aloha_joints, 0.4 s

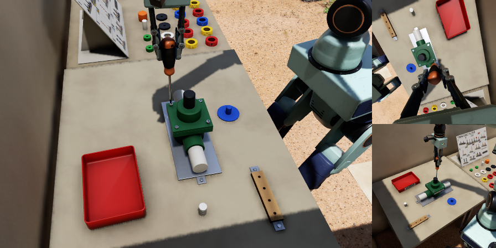R joints 61 38 75 93 -37 78 -54, 505 -86 278, 0 0 -100, 96 -29 0, 32. Torso joints 347. Base. Camera 726 516 717, -27 -62 -74, -92 40 1
[1.067, 0.655, 1.312, 1.629, -0.642, 1.363, -0.942, 0.23, 0.347, 0.000, 0.000, 0.000]

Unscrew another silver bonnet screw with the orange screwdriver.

[0.979, 0.526, 1.106, 1.627, -0.485, 1.288, -0.159, 0.17, 0.346, 0.000, 0.000, 0.000]
